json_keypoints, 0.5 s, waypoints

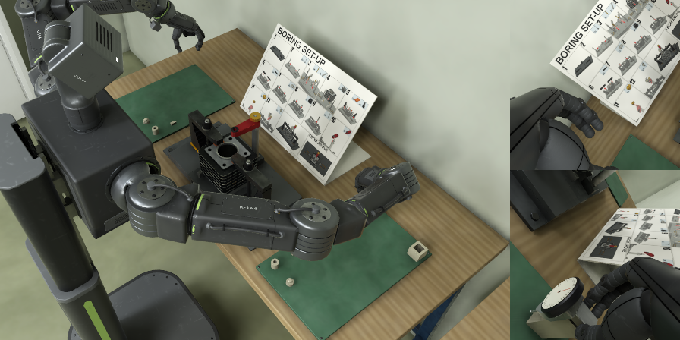R 610 -323 90, 26 -1 -97, 0 100 -1, 14, tips 13 25 105, 20 51 106, 5 52 105, -9 34 56, -18 33 50. L 469 296 260, 0 0 -100, -94 35 0, 39, tips 13 -13 105, 20 -65 105, 6 -65 106, -8 -34 55, -18 -32 50. Base. Camera -138 -800 1162, 40 51 -76, 79 -61 0
{"right": {"points": [578.4, -321.9, 206.1, 609.5, -339.9, 90.4, 609.6, -305.9, 90.2], "thumb": [12.9, 25.1, 104.7], "index": [20.0, 51.3, 105.8], "middle": [5.4, 52.1, 105.4], "ring": [-8.6, 33.8, 55.6], "little": [-17.9, 32.6, 50.2]}, "left": {"points": [469.0, 295.9, 379.7, 441.2, 306.5, 259.7, 496.9, 285.8, 259.7], "thumb": [12.5, -13.3, 104.6], "index": [19.6, -65.0, 105.3], "middle": [5.6, -65.5, 105.5], "ring": [-8.0, -33.6, 55.4], "little": [-17.9, -32.4, 49.7]}, "base": [0.0, 0.0, 0.000]}

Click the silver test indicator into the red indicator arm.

{"right": {"points": [578.3, -322.8, 206.7, 609.5, -333.7, 90.8, 609.5, -313.7, 90.7], "thumb": [15.9, 51.3, 93.5], "index": [17.6, 39.2, 100.2], "middle": [4.9, 38.0, 99.2], "ring": [-8.6, 33.8, 52.3], "little": [-17.1, 33.7, 46.9]}, "left": {"points": [469.2, 295.6, 379.8, 441.2, 306.1, 259.8, 497.2, 285.4, 259.8], "thumb": [12.6, -12.8, 104.6], "ring": [-8.0, -33.6, 55.0], "little": [-17.7, -32.5, 49.7]}, "base": [0.0, 0.1, 0.000]}
